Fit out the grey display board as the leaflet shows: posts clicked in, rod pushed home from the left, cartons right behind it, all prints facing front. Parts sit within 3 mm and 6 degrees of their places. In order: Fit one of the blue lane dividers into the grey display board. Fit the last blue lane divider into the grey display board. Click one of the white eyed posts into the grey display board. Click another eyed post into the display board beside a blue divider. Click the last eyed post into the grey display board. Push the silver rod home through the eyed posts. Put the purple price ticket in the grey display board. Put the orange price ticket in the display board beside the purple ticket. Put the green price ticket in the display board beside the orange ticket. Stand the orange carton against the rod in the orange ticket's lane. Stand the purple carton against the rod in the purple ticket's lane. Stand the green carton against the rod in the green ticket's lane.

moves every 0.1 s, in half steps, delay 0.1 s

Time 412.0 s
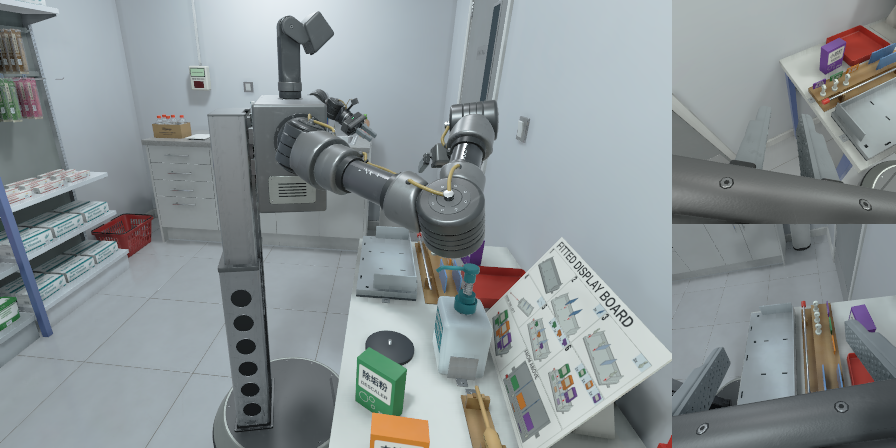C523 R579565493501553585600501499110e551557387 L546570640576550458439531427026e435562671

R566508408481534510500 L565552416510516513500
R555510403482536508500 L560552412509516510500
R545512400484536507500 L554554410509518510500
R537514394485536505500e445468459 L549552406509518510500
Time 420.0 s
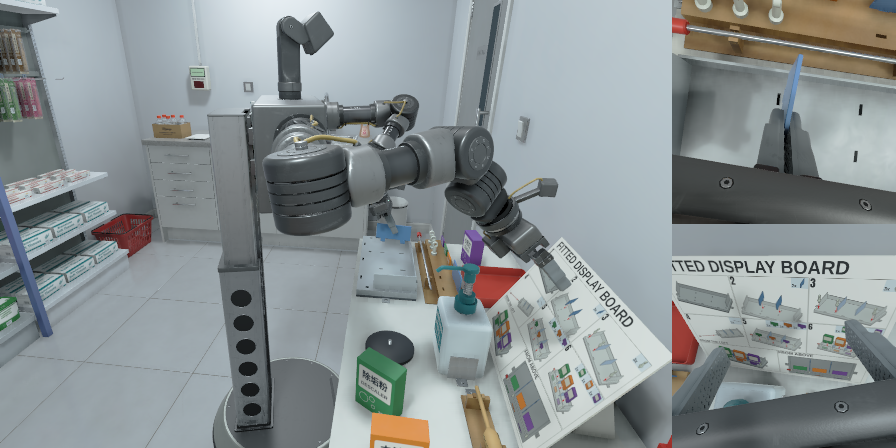C523 R599586398569572510514500401110e497538362 L559636552546588492482501402003e565539590

L498530499498494499500
L499518502
hold
L500500500
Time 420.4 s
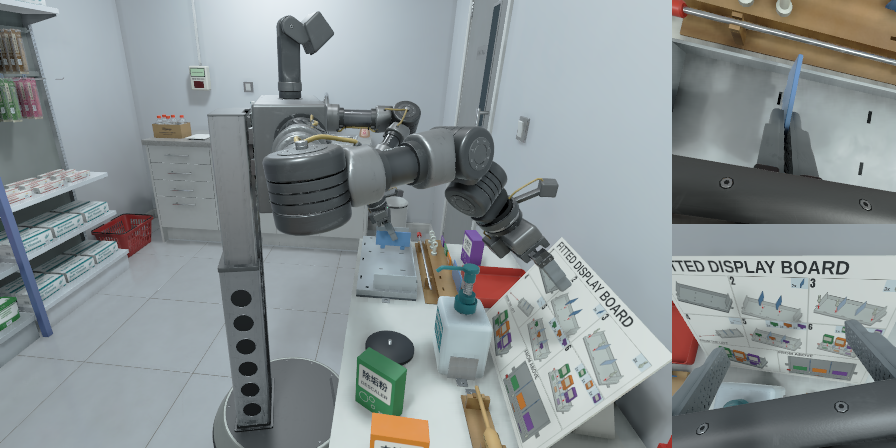C523 R599586398569572510514500401110e497538362 L559642552548587494488500401003e565544586

hold
hold
hold
L499506502
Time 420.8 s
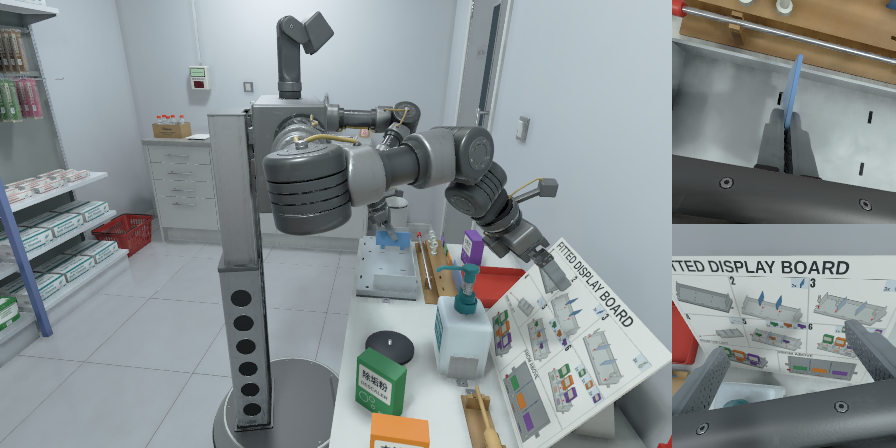C523 R599586398569572510514500401110e497538362 L559642552548587494488500401003e565544586

L499514504
L498518506
L499518504500498500500
L499518502
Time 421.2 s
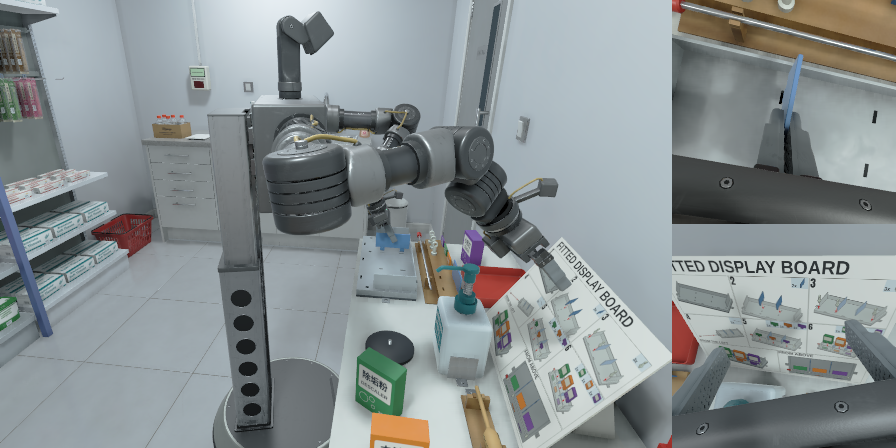C523 R599586398569572510514500401110e497538362 L559644552548587494487500401003e565546587

L500516500
L499518502
L500518500
L500512500
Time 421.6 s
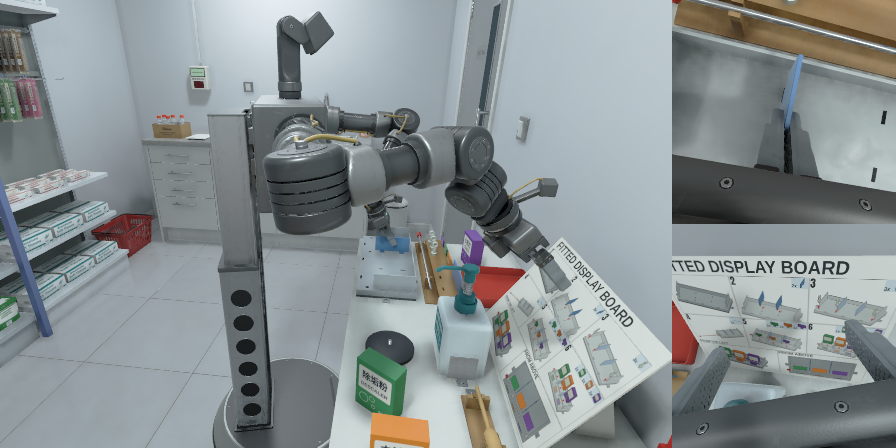C523 R599586398569572510514500401110e497538362 L559648553548587494488500401003e565550588

hold
hold
L500500500500500500517
hold
hold
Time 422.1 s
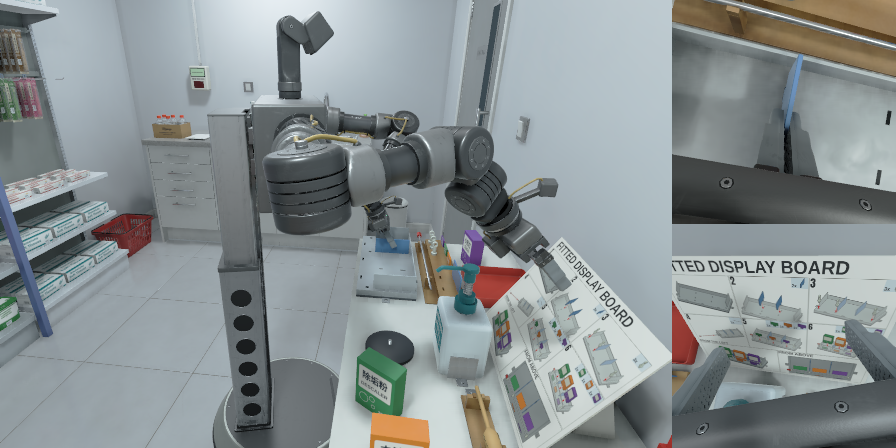C523 R599586398569572510514500401110e497538362 L559649553548587494488500401003e565552588

hold
hold
hold
hold
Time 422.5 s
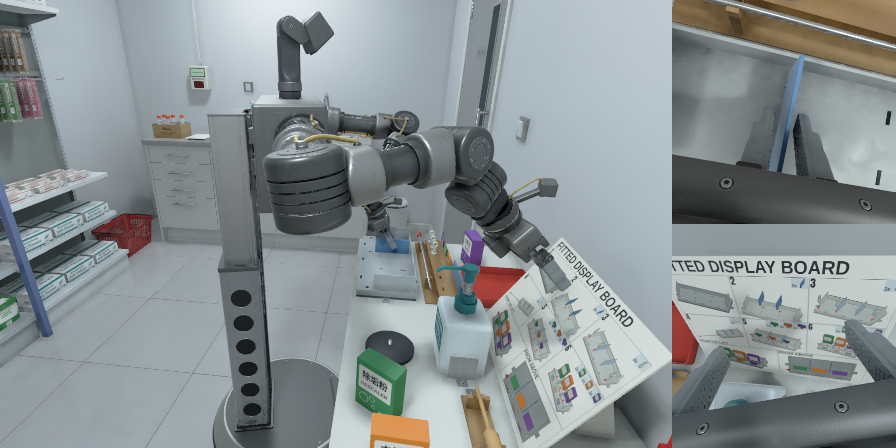C523 R599586398569572510514500401110e497538362 L559649553548587494488500401020e565552588

hold
L499482502
L499464502
L500456500500502500500
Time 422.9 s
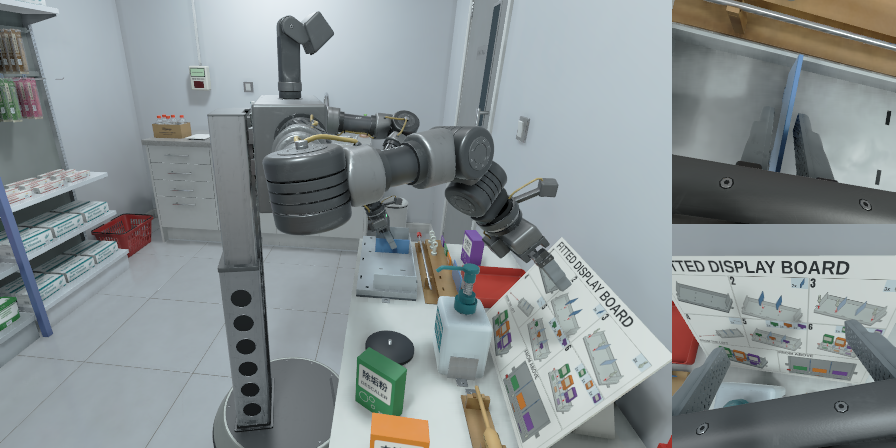C523 R599586398569572510514500401110e497538362 L559648553548587494488500401020e565551588

L501460498502506501500
L501466498503512503500
L501474498502518505506
L504480489504524506500
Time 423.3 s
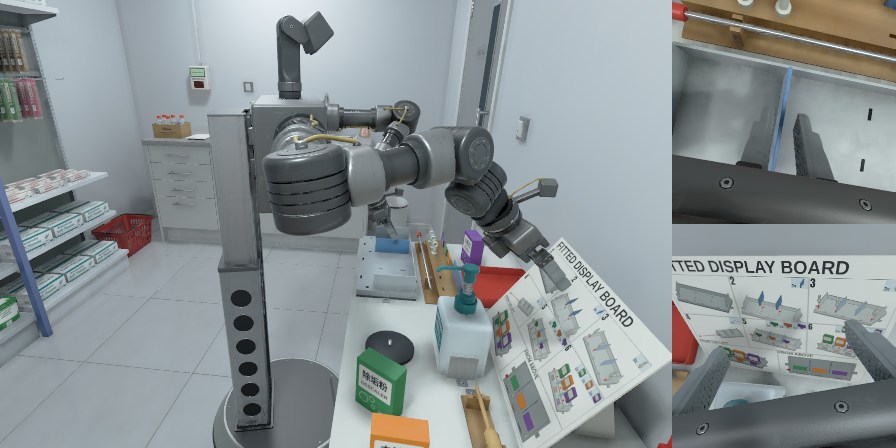C523 R599586398569572510514500401110e497538362 L559640552547588493484501401020e565542589

L512482479506530507500
L523486464503532508500
L528490455502532507500
L528496455502528505500
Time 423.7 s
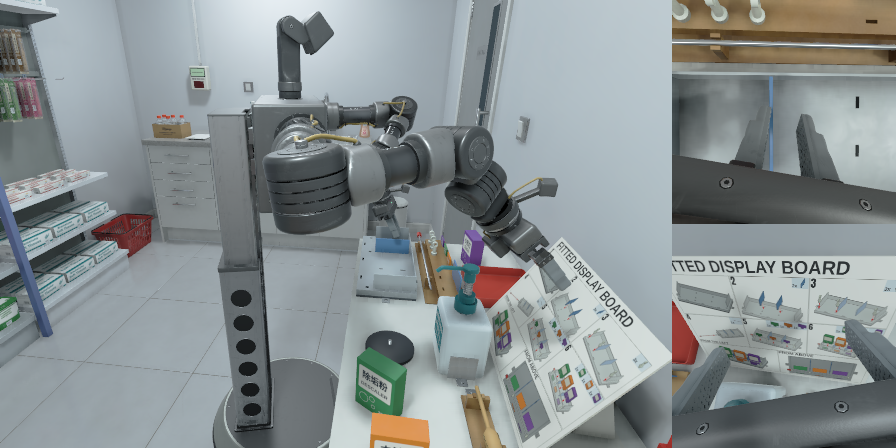C523 R599586398569572510514500401110e497538362 L562636548541590487465503406026e564540599

L527500459502526505500e499502508
L528500455500530504500e502502507
L533500448500536504500
L536500445500540504500
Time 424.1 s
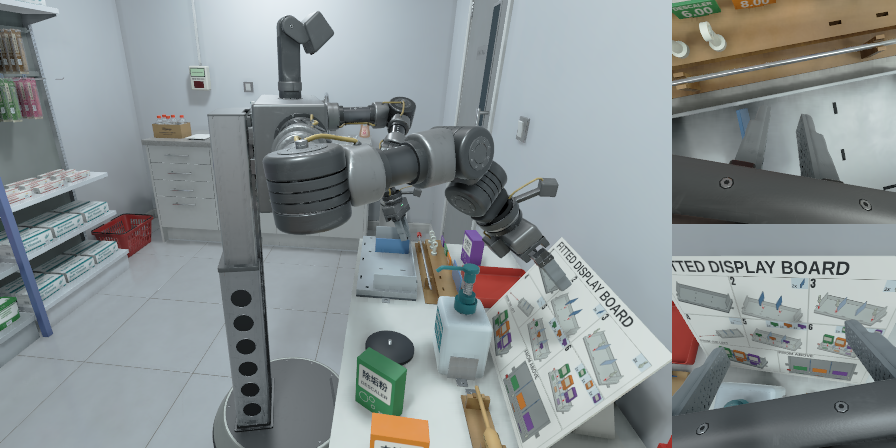C523 R599586398569572510514500401110e497538362 L567636540535592482450503414026e563540602

L536500445500542504500
L537500444499542504500
L538500442499542504500
L537500444497540501500
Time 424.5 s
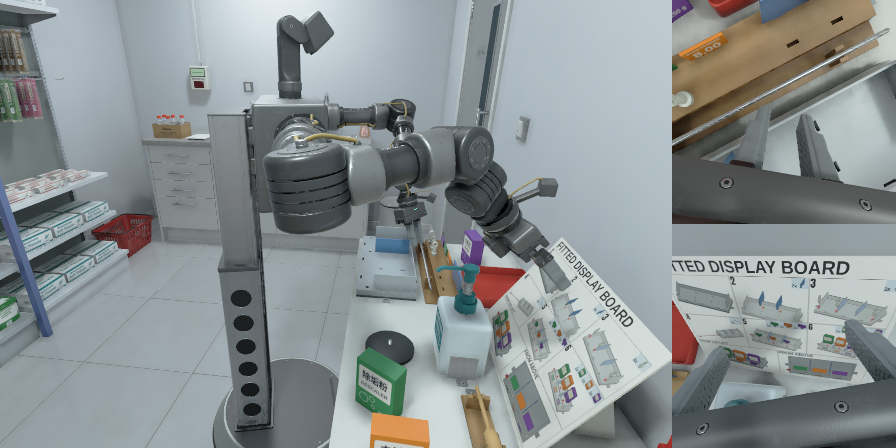C523 R599586398569572509514500401110e497538362 L574636529526593474427501431026e564542601

L536498441496540500500
L534498445494540500500
L533498448494538500500
L536500452494536500500
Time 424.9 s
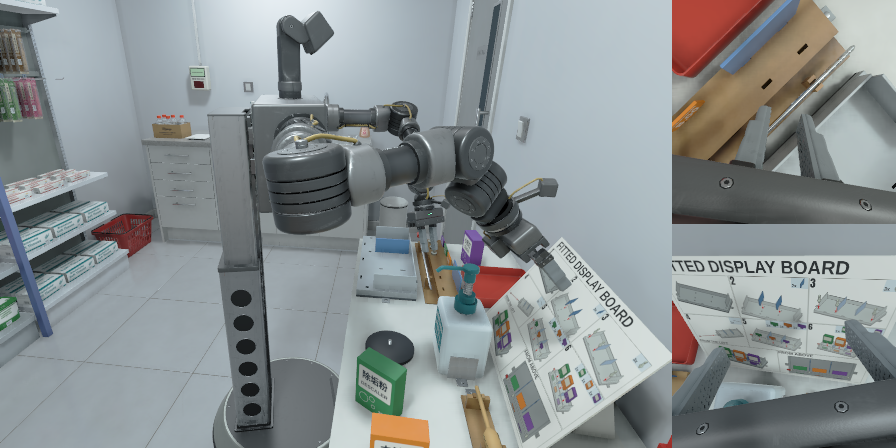C523 R599586398569572509514500401110e497538362 L582636517516593466411499455026e565544595

L536502452494534500500
L541506454493536497500
L544508459493538497500
L543512467491538496500
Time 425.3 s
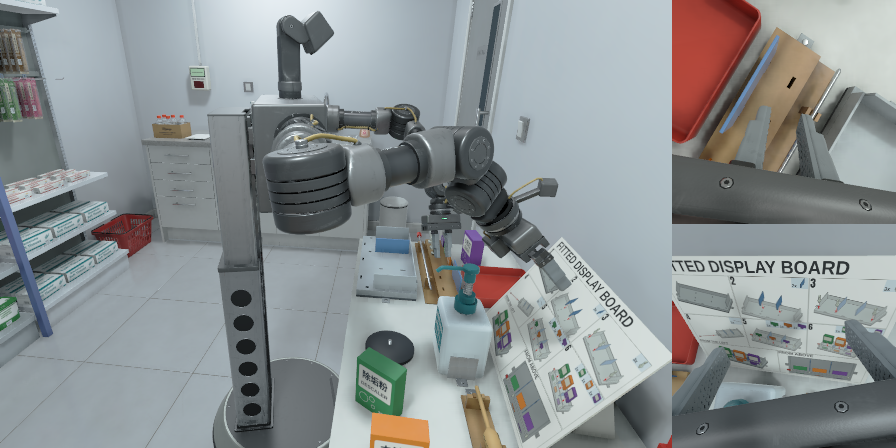C523 R599586398569572509514500401110e497538362 L590637506505591458402497483026e565546586

L541514477491536496500
L533514487491528496500
L524508494493518497500
L511506498496508499500
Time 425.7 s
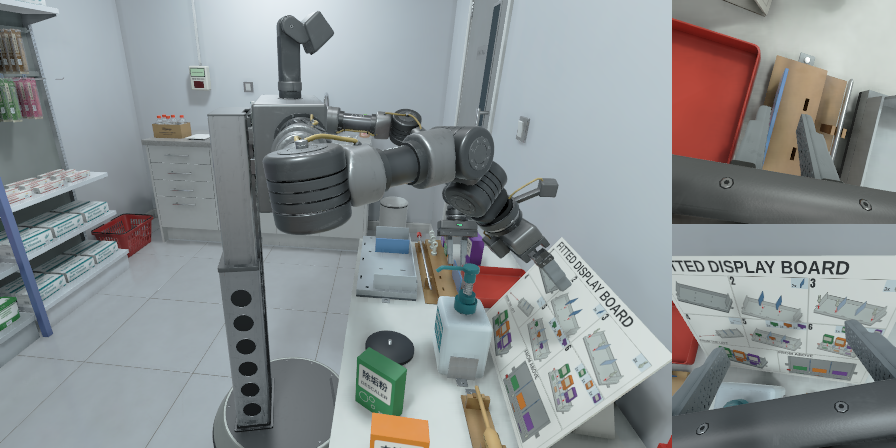C523 R599586398569572509514500401110e497538362 L599639500495588453400499508026e564549577

hold
L500500500
hold
L499500502
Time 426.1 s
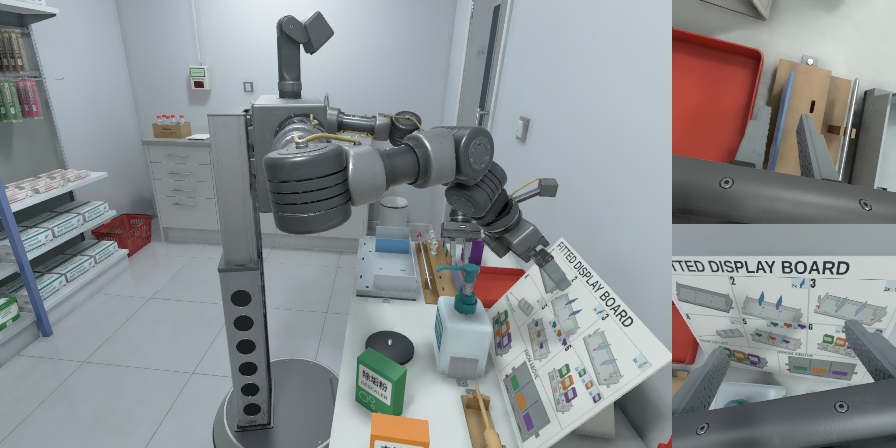C523 R599586398569572510514500401110e497538362 L600640500494587452401500512026e564550576

L499512502
L499524502
L499534502
L499538502
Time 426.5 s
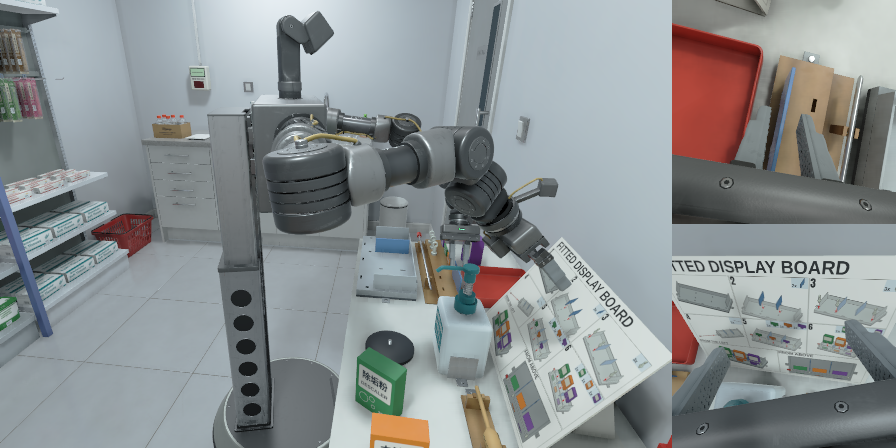C523 R599586398569572510514500401110e497538362 L600643500494587452401500511026e564552575

L499536502
L499528502
L499518502
hold
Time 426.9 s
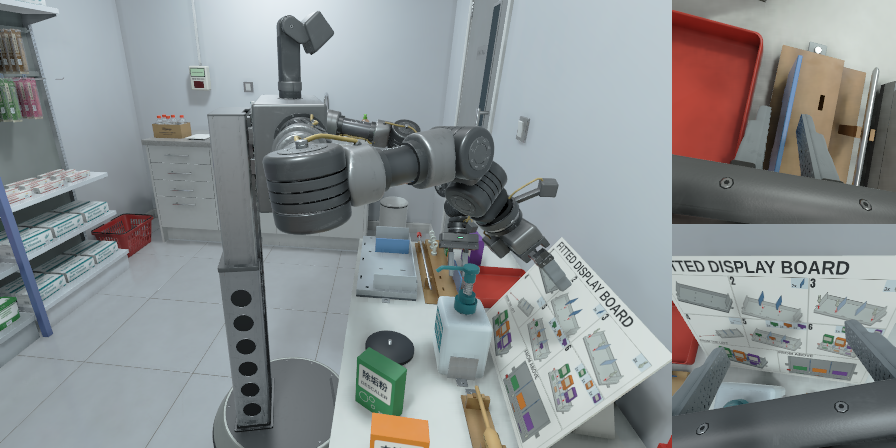C523 R599586398569572510514500401110e497538362 L600650500494587452401500511026e563557574

L500500500
L500498500500502500474
hold
hold
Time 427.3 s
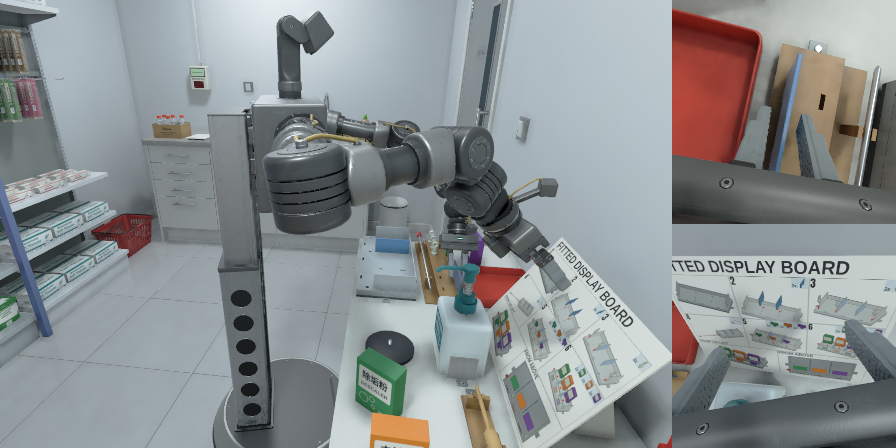C523 R599586398569572510514500401110e497538362 L600650500494587452401500512026e563558573

hold
hold
hold
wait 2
L500484500
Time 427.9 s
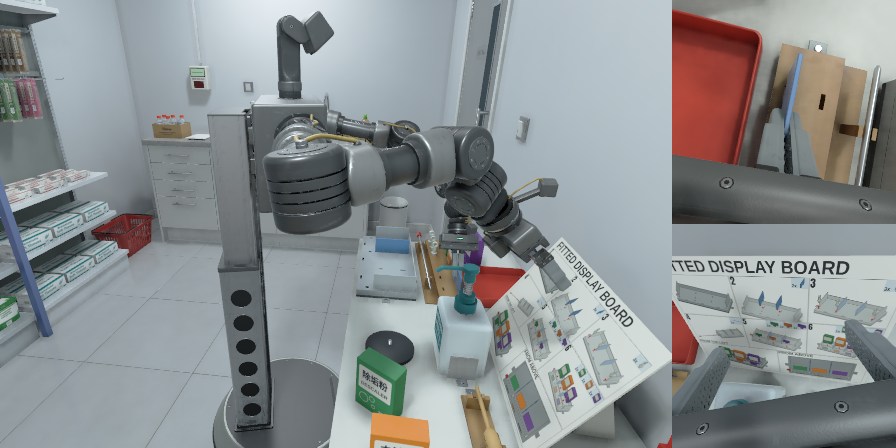C523 R599586398569572510514500401110e497538362 L600650500494587452401500512003e563558573

L500468500500498500500
L497462503502494501500
L490468503504488501500
L485464505506480502500
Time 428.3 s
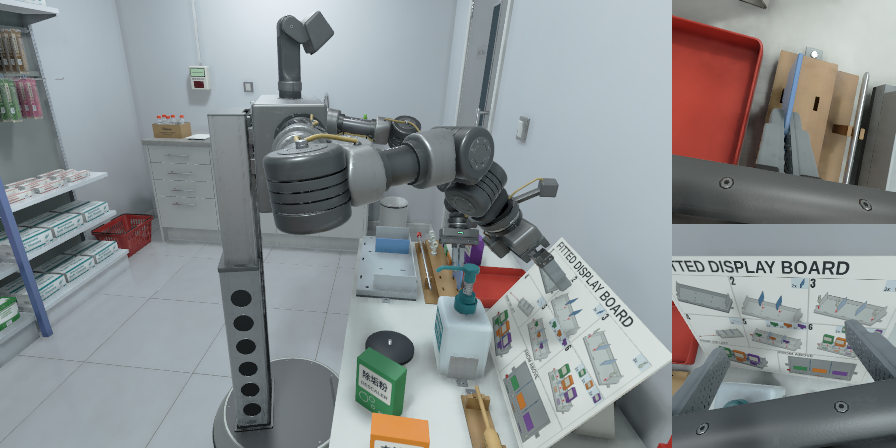C523 R599586398569572510514500401110e497538362 L599645500495588452400499509003e564554575

L481462505507472503500
L476462508510466502500
L473468509510462502500
L467474513507462503500
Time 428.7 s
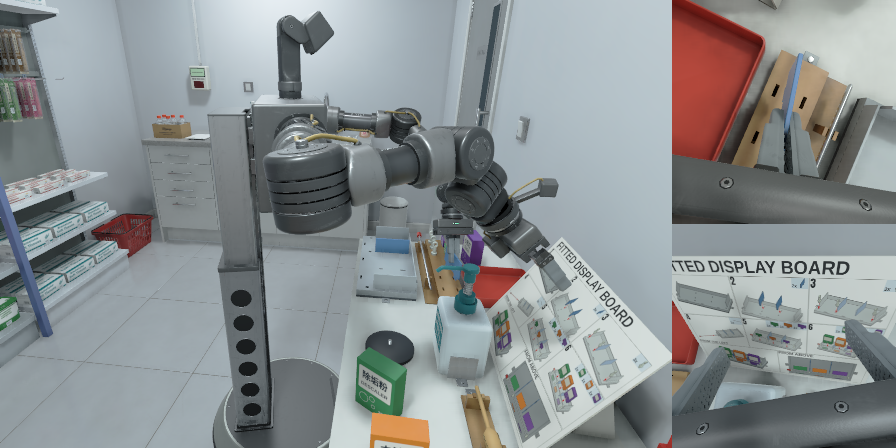C523 R599586398569572510514500401110e497538362 L596638501502590456400498492003e565548580

L461480517507462503500e501476520
L455486521506462502500
L452490524506460500500
L450496524504462500500
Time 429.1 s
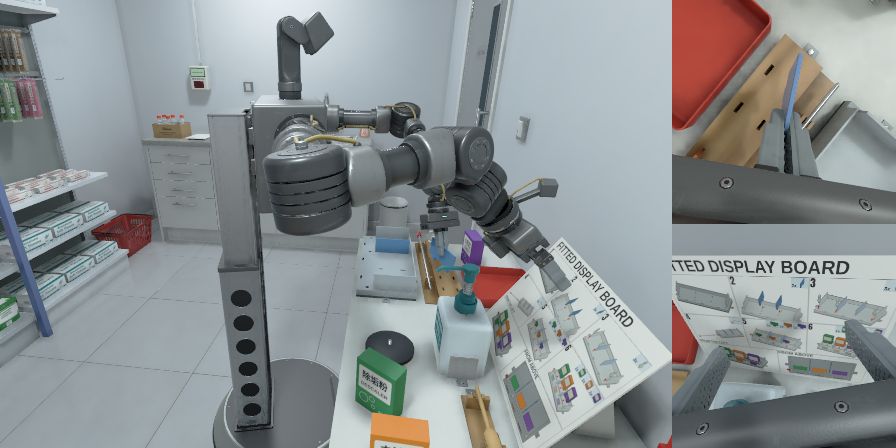C523 R599586398569572510514500401110e497538362 L588634505512592463406498465003e565543585

L450498524504464500500
L452500524503462499500
L451498526503460499500
L449500525501460498500
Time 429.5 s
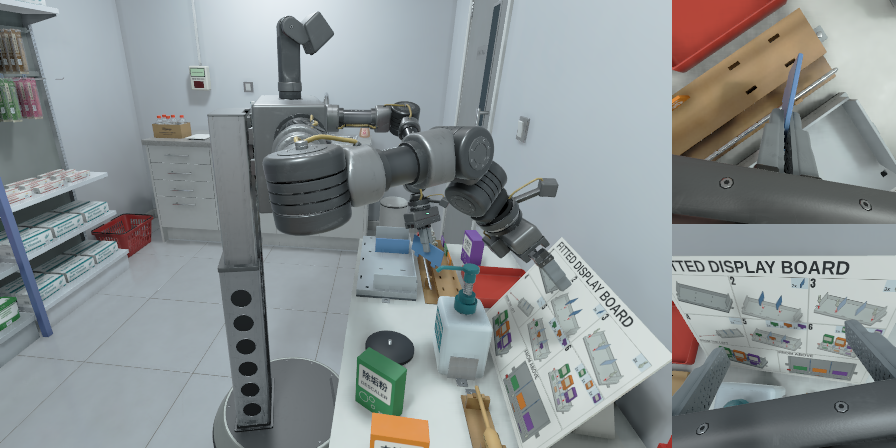C523 R599586398569572510514500401110e497538362 L577633510523593471422500438003e565543586

L449500525501460496500
L449500525501460496500
L452498524500462496500
L457500522500466496500
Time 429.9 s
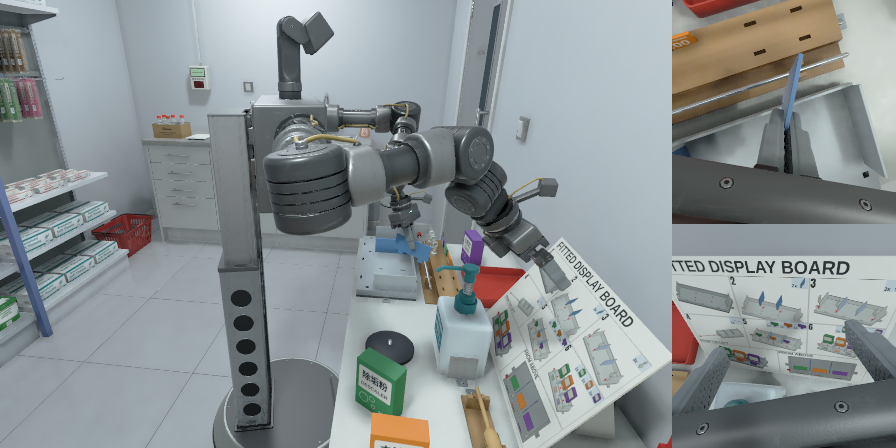C523 R599586398569572510514500401110e497538362 L567633516532592479442502419003e565542582

L458500520498470495500e495484447
L459504518498468495500e489468423
L460508519496464494500e483468410
L471514514497462492500e482492414
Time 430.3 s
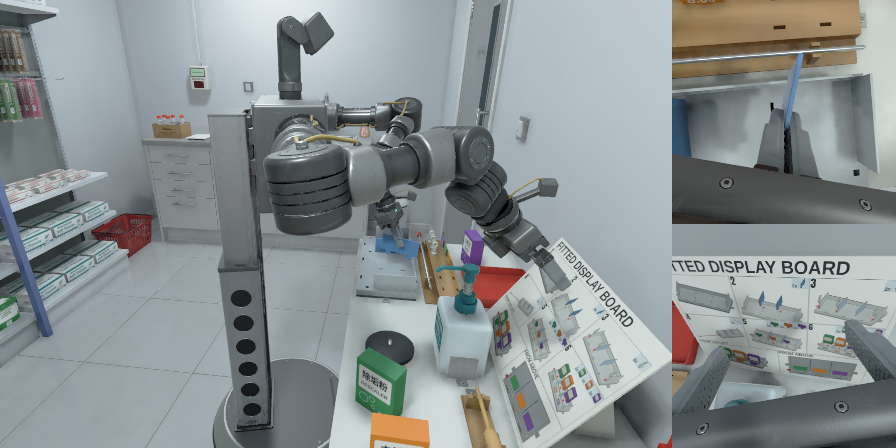C523 R599586398569572509514500401110e497538362 L558633520540590485462502408003e564539571

L482518508497466492500e483510429
L493524502496472494500
L500528500496476494500
L502530501
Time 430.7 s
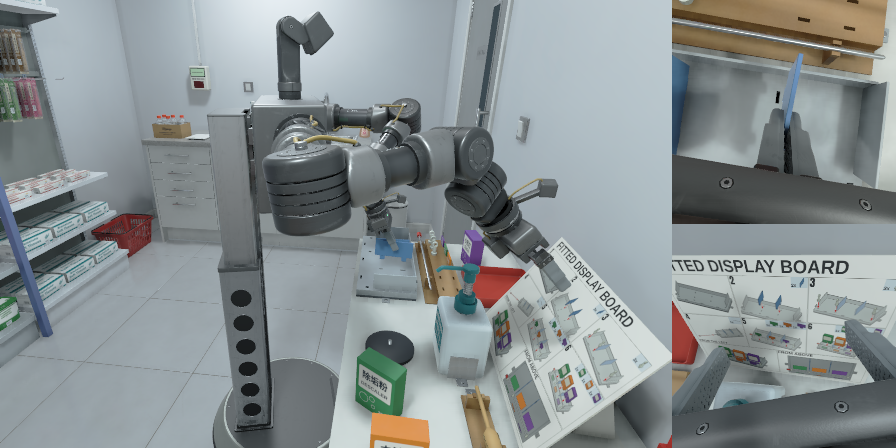C523 R599586398569572510514500401110e497538362 L555637521546588492481501402003e560539557

L500530500498494499500
L498520499500498500500
hold
hold
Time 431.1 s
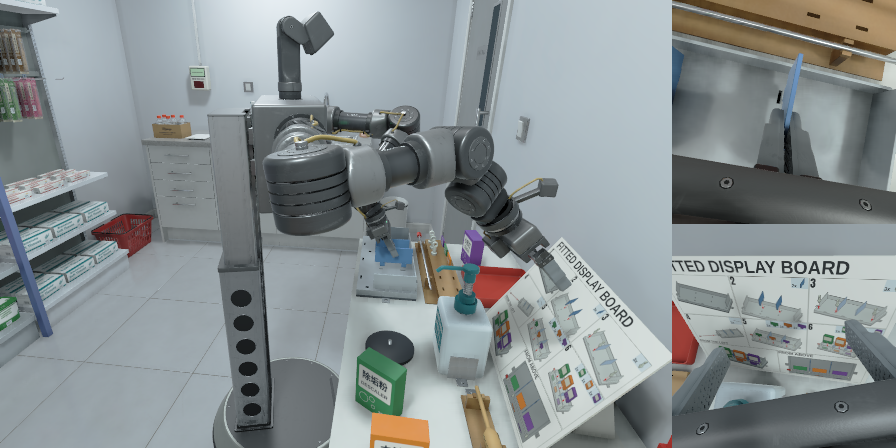C523 R599586398569572510514500401110e497538362 L555642521548587494488500401003e560544553

hold
L500506504
L501512509
L501516509
L500516506
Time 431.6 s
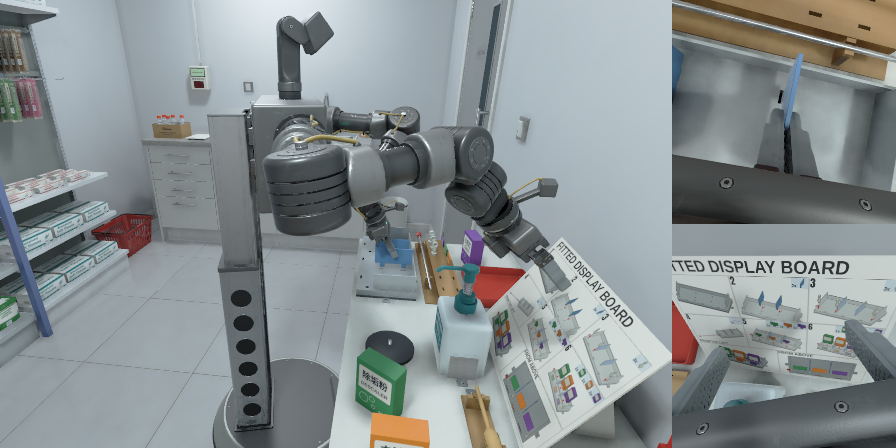C523 R599586398569572510514500401110e497538362 L555643521548587494488500401003e560546554

L499516502
L500516500
L500516500
L499516502
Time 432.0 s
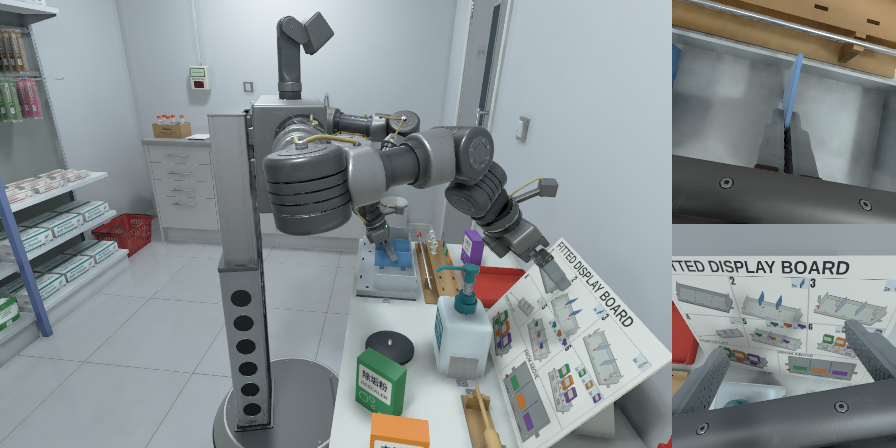C523 R599586398569572510514500401110e497538362 L555647522548587494488500401003e560549554

L499510502
hold
hold
L500500500500500500517
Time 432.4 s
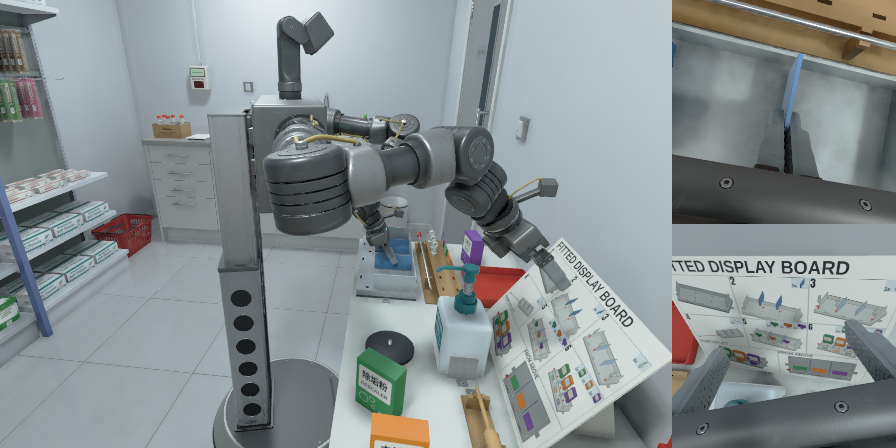C523 R599586398569572510514500401110e497538362 L555649522548587494488500401003e560551555

hold
hold
hold
L499498502
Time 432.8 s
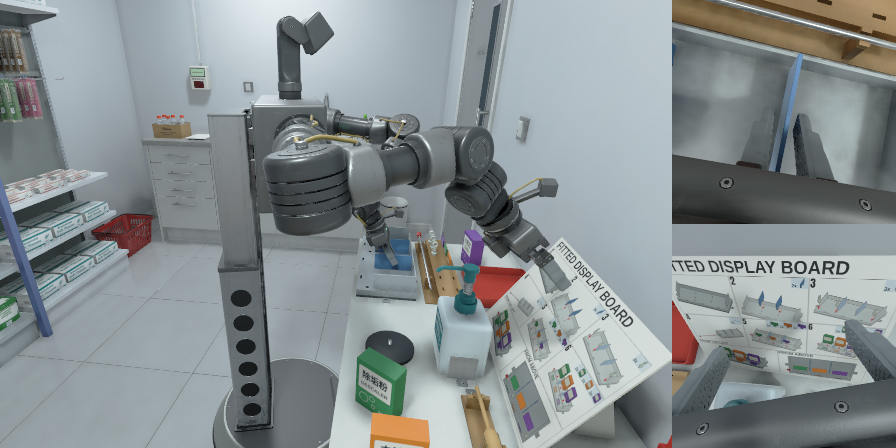C523 R599586398569572510514500401110e497538362 L555649522548587494488500401020e560551555

L500488500
L500472500
L500454500
L499442502
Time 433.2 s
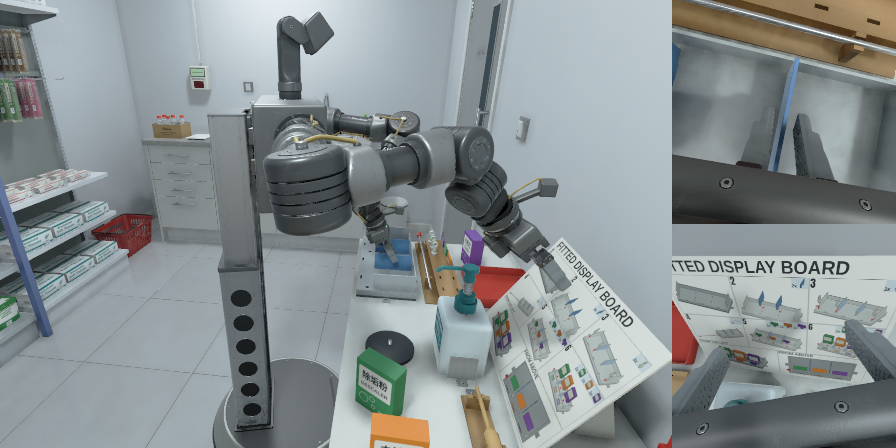C523 R599586398569572510514500401110e497538362 L555647522548587494488500401020e560549555

L500446500
L500462500e495448492
L500480500
hold
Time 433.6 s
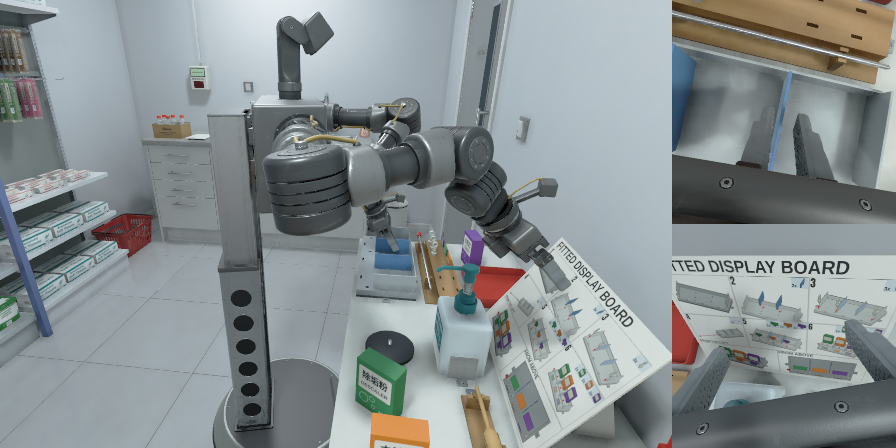C523 R599586398569572509514500401110e497538362 L555636522548587494488500401020e560539554

hold
hold
hold
hold
B493500494
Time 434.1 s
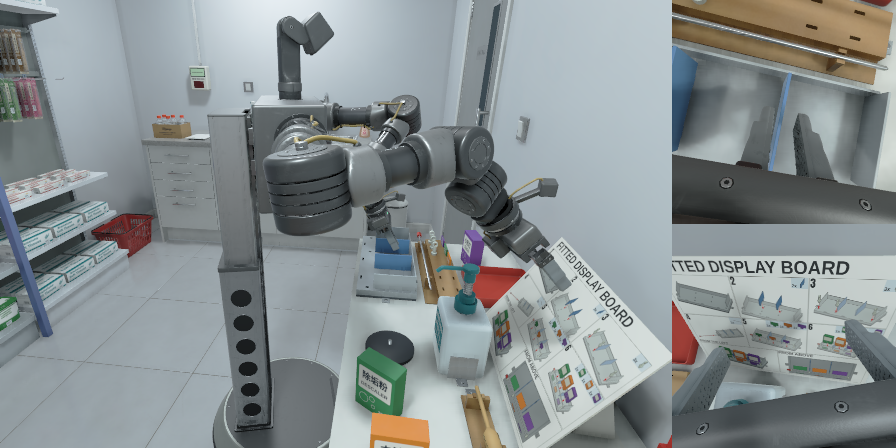C523 R599586398569572510514500401110e497538362 L555636522548587494488500401020e559537553

B480500482
B465501468
R485492494 B453502455
R481492494 B444503448
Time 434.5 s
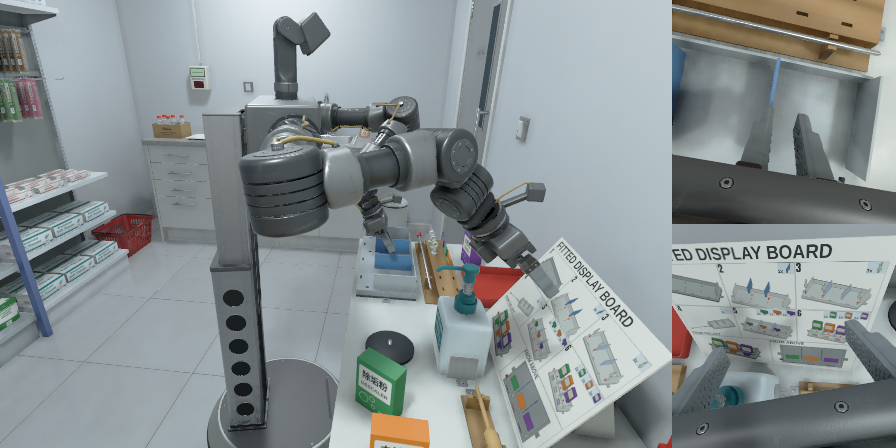C523 R588587392569572506509500400110e483538360 L550636517547588492484500401020e553537548

B439503445
L500500502 B438503446
B442503449
B451502456
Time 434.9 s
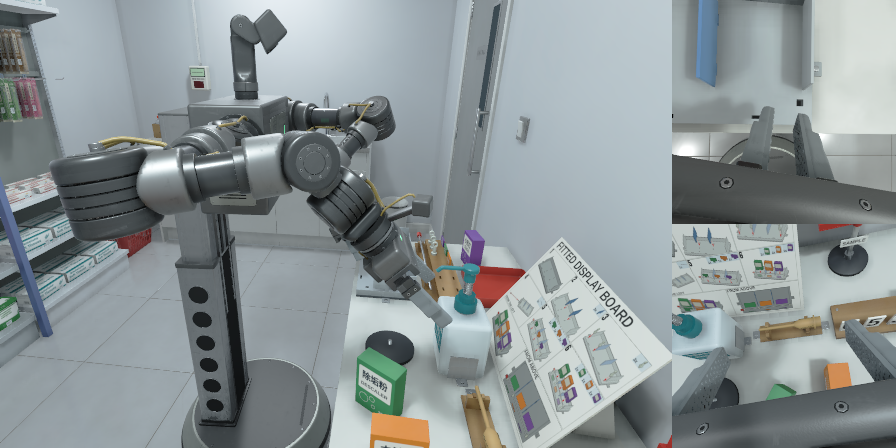C523 R546586373570572497496500400110e433538357 L526635503547587486470500404020e533537532

B463501467
B478501481
R514504503 L510504503
hold
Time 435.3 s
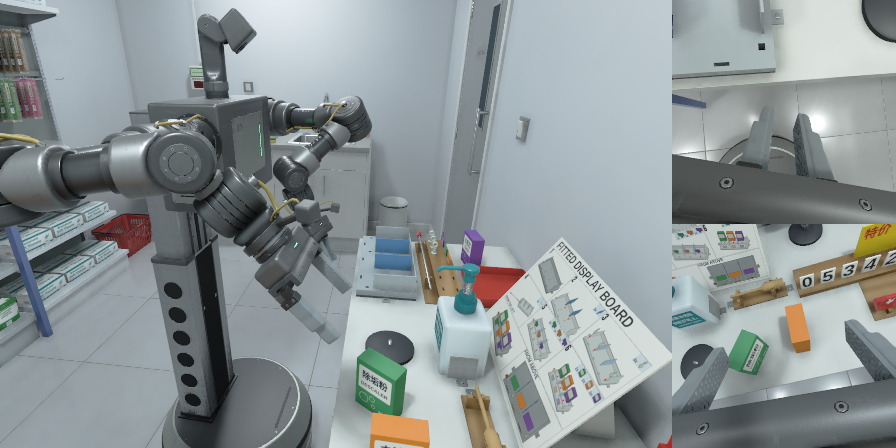C523 R507585363569571489483500401110e400538359 L503635494545587480459501409020e517537523

L510504503
R502500500
hold
hold
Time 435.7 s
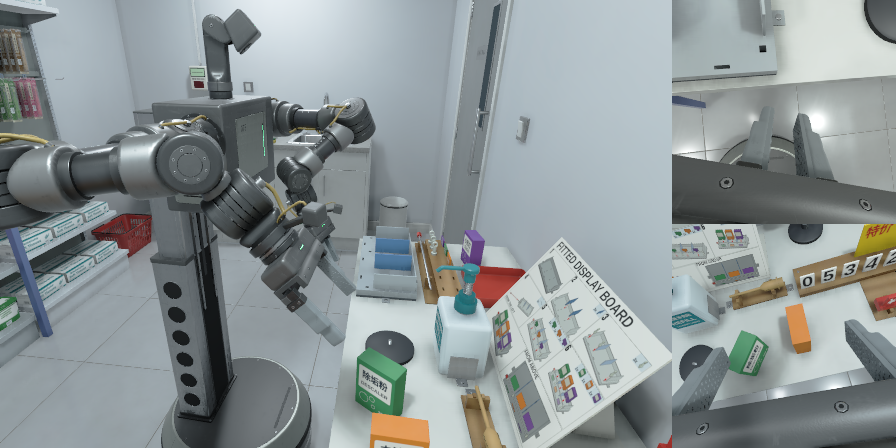C523 R510586363568572489484500401110e401538359 L505636495544588480459500409020e518537524

hold
hold
hold
hold
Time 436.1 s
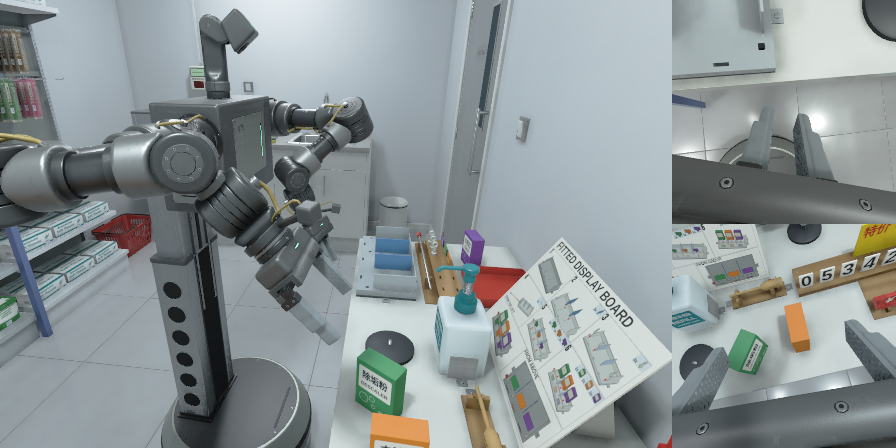C523 R508586363569572488483500401110e401538359 L504636495544587480459500409020e517537523

L511498509500498500512
L529500522
L556500538500496500500
L575500551500494500500
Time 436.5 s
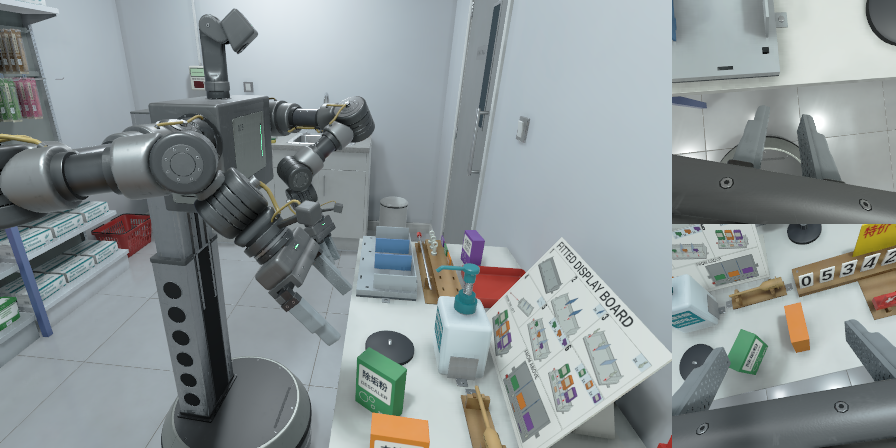C523 R508586363569572489483500401110e401538359 L507636496545587481460500408032e520536526

L586500558500492502500
L590500562500490502500
L592500562500490500500
L592500562500492500500e532494616
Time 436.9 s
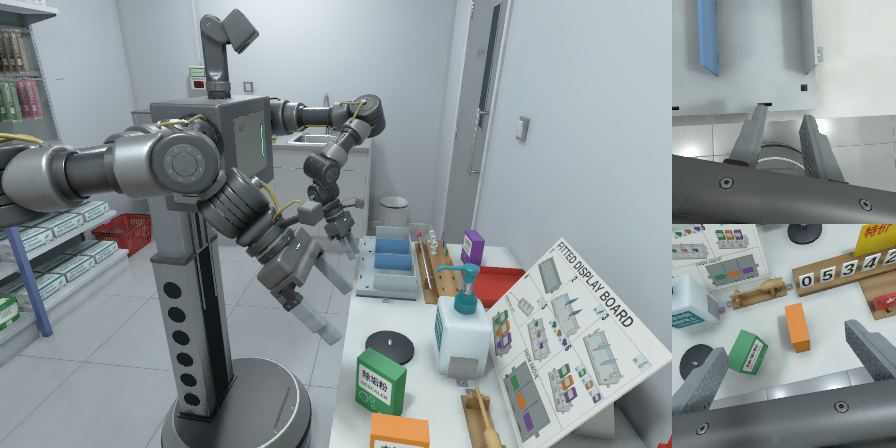C523 R509586363569572489484500401110e401538359 L521636506545588483464500407032e530536547

L594500562500492500500
L594498564500492502500
L592498564500492500500
L592498562500492500500
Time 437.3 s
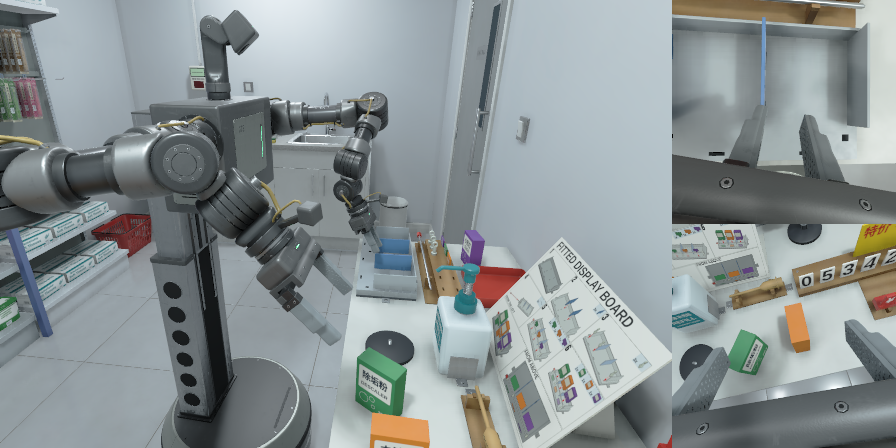C523 R509586363569572489483500401110e401539359 L543636520545588486471500404032e536535571

L592500562500490500500e498498584
L592498560498490500500e495494574
L592498560500492500500e493510574
L592500562500492500500e493526570
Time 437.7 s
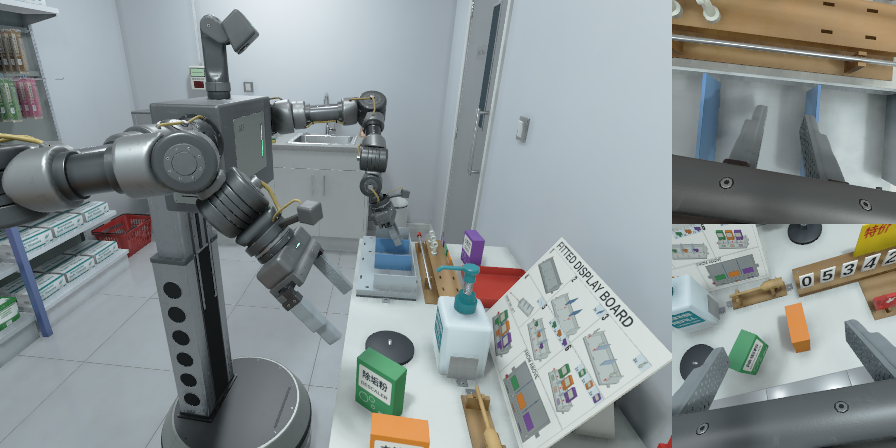C523 R509586363569572489483500401110e401538359 L562636533546588489477500403032e536535589

L592500564500492500500
L592502564500490500500
L589506554500492500500
L581516545500492498500
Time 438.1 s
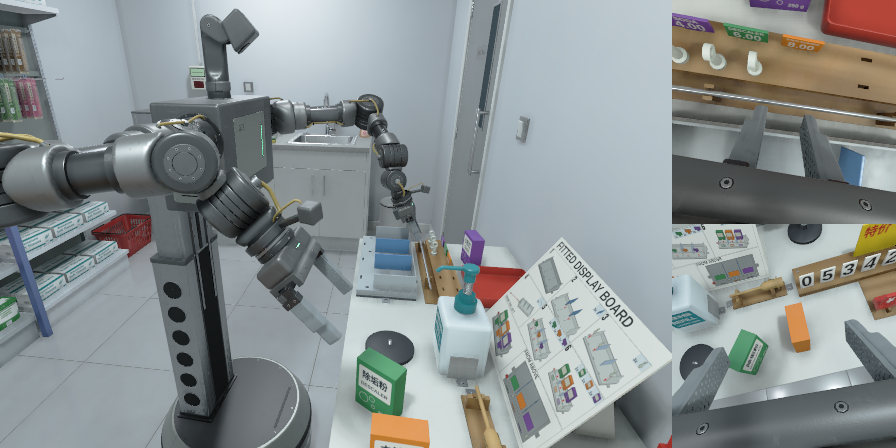C523 R509586364569572488483500401110e401538359 L581636546546588492483500401032e534539601

L560524530500494498500
L537526514500494500500
L516518503
hold
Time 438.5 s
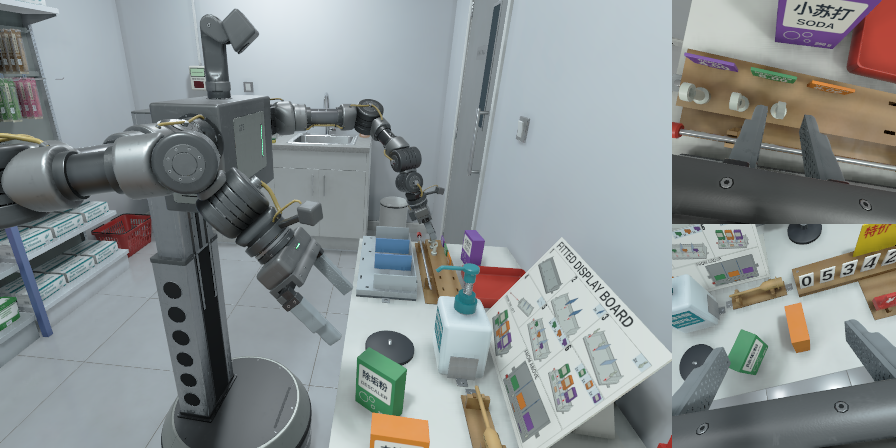C523 R509586363569572488483500401110e401538359 L594640553546589494487500401032e535543600

L498500498500500498500
hold
L500500500
L502502500
